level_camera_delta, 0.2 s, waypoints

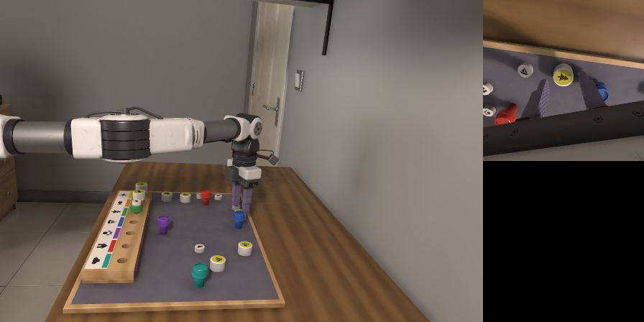R 33 404 951, 1 100 0, 49 0 -87, 45. Base. Camera 459, 2 28 96, 100 -9 0

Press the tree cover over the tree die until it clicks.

R500519500501500500500 B499500500
